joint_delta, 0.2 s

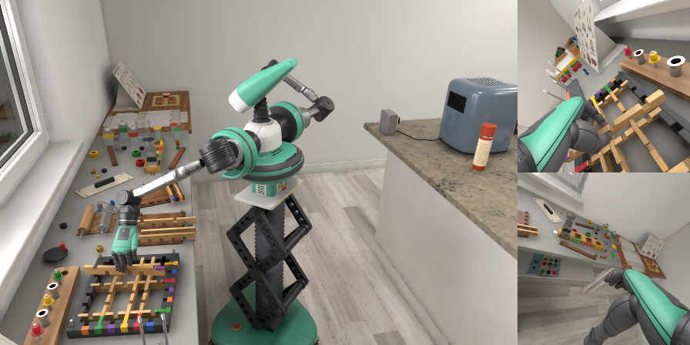R joints 108 106 -65 123 -77 89 -169, 319 -398 332, 1 1 -100, 98 17 1, 96, tips 15 -12 123, 21 106 124, 4 106 125, -13 107 122, -28 104 102. L joints 52 133 -82 109 70 -70 112, 95 711 104, 1 1 -100, 53 -85 0, 0, tips 15 -37 124, 16 -58 125, 7 -45 63, -10 -42 56, -22 -42 51. Torso joints 341. Base. Camera -834 1364 962, 48 -76 -44, -85 -53 -1

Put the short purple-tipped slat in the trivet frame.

R499499500499499500500500 L500481459443500527506500t501491497i501508497m500500500r500500500l500500500 B500500500
